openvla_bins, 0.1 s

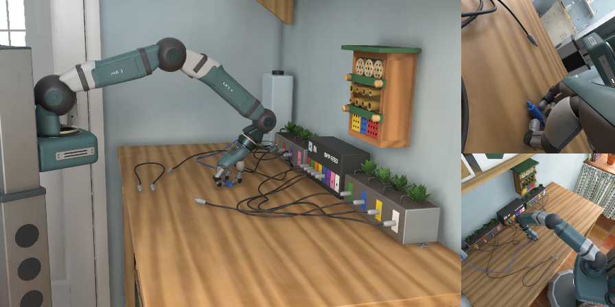R -11 103 1715, -13 91 39, -85 10 -52, 9, tips 17 29 106, 18 64 107, 6 43 74. Base. Camera 479, 2 -97 -22

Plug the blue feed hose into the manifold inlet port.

128 128 128 128 128 128 5 128 128 128 128 128 128 128 128 128 128 128 128
